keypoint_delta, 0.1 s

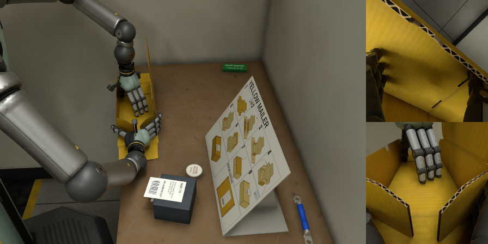R -189 917 1047, -6 12 99, 99 -8 7, 126, tips 0 -96 132, 23 87 140, 0 78 144, -23 76 145. L -231 922 1181, 0 100 0, -63 0 77, 126, tips 0 74 146, 23 -73 147, 0 -74 146, -23 -73 147. Base. Camera 942, -1 66 75, 100 2 0

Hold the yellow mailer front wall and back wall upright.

R500515502499487499490491503t500507505i500499501m500488505r500483506 L507458503492496495497502512t500494502i500501501m500501500r500502501 B500500500
